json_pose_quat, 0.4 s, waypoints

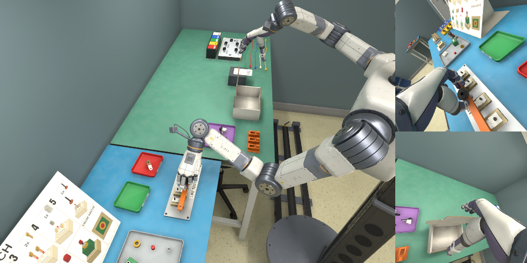R 599 -125 374, 0 0 -100, 100 0 0, 96, tips 15 -12 123, 21 106 124, 4 106 125, -13 107 122, -28 104 102. L 517 410 65, 1 0 -100, 34 -94 1, 37, tips 15 -21 124, 24 -73 125, 6 -73 125, -10 -40 66, -21 -39 59. Camera 81 846 886, 48 -56 -67, -76 -66 0
{"right": {"position": [0.599, -0.125, 0.374], "rotation": [0.001, 0.707, 0.707, 0.000], "gripper": 0.096, "thumb": [0.015, -0.012, 0.123], "index": [0.021, 0.106, 0.124], "middle": [0.004, 0.106, 0.125], "ring": [-0.013, 0.107, 0.122], "little": [-0.028, 0.104, 0.102]}, "left": {"position": [0.517, 0.410, 0.065], "rotation": [0.002, 0.985, 0.171, 0.007], "gripper": 0.037, "thumb": [0.015, -0.021, 0.124], "index": [0.024, -0.073, 0.125], "middle": [0.006, -0.073, 0.125], "ring": [-0.010, -0.040, 0.066], "little": [-0.021, -0.039, 0.059]}}

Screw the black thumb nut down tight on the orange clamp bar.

{"right": {"position": [0.599, -0.126, 0.373], "rotation": [0.000, 0.707, 0.707, 0.000]}, "left": {"position": [0.516, 0.408, 0.065], "rotation": [-0.001, 0.823, 0.567, 0.003], "gripper": 0.035, "thumb": [0.015, -0.023, 0.124], "index": [0.024, -0.070, 0.125], "middle": [0.006, -0.071, 0.125]}}
